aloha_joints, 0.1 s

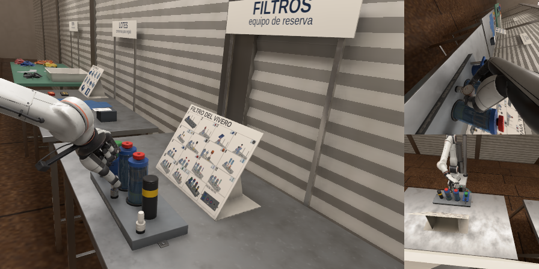R joints 4 -20 134 38 56 -152, 501 96 90, 58 -5 -81, 2 100 -5, 18, tips 21 38 176, 23 92 178, 9 64 89, -14 61 79, -31 59 72. Torso joints 377. Base. Camera 262 -720 507, 53 79 -29, 84 -53 9
[0.078, -0.345, 2.335, 0.664, 0.978, -2.655, 0.13, 0.021, 0.038, 0.176, 0.023, 0.092, 0.178, 0.009, 0.064, 0.089, -0.014, 0.061, 0.079, -0.031, 0.059, 0.072, 0.377, 0.000, 0.000, 0.000]

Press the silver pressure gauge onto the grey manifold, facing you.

[0.079, -0.344, 2.333, 0.662, 0.980, -2.656, 0.03, 0.021, 0.041, 0.175, 0.023, 0.089, 0.177, 0.009, 0.064, 0.089, -0.014, 0.061, 0.079, -0.031, 0.059, 0.072, 0.378, 0.000, 0.000, 0.000]
